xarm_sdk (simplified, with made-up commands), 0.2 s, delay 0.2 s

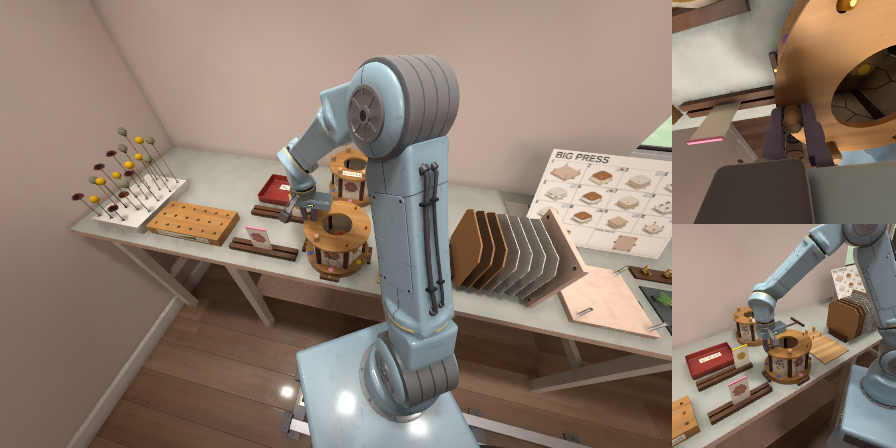R 494 98 952, 0 0 -100, -50 -87 0, 17. Base. Head -18 49. Camera 14 160 1458, 63 -20 -75, -31 -95 0
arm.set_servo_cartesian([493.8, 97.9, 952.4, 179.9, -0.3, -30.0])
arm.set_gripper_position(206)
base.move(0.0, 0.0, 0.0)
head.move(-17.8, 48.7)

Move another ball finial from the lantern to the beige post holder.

arm.set_servo_cartesian([495.2, 99.2, 952.2, 185.8, -0.6, -30.0])
arm.set_gripper_position(0)
base.move(0.0, 0.1, 0.0)
